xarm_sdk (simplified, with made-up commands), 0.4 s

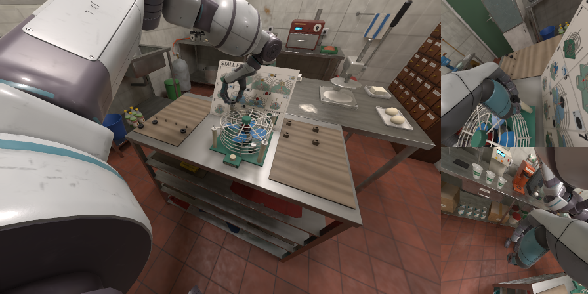R 620 -439 284, 0 0 -100, -100 9 0, 36, tips 21 30 153, 30 86 155, 6 86 155. L 744 496 152, 0 0 -100, 75 -66 0, 20, tips 22 -38 152, 30 -78 154, 6 -79 154. Base. Head 45 45. Camera 215 58 497, 50 50 -70, 71 -71 0
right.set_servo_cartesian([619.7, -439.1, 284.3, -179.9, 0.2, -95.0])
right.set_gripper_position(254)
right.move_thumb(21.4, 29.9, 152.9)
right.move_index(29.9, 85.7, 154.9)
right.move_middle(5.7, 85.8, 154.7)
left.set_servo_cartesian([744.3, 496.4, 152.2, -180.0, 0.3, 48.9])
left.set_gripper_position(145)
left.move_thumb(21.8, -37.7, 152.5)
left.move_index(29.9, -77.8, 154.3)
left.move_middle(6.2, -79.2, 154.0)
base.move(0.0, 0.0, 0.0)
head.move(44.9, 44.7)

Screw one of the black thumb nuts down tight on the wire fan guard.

right.set_servo_cartesian([619.7, -439.2, 284.4, -179.9, 0.2, -95.0])
right.move_thumb(20.7, 30.2, 153.0)
right.move_index(30.0, 85.8, 155.0)
right.move_middle(5.6, 85.6, 154.7)
left.set_servo_cartesian([744.2, 496.4, 146.4, -180.0, 0.3, 49.1])
left.set_gripper_position(37)
left.move_thumb(22.7, -45.3, 150.3)
left.move_index(29.4, -71.6, 152.4)
left.move_middle(5.7, -76.2, 153.0)
base.move(0.0, 0.1, 0.0)
head.move(44.8, 44.7)
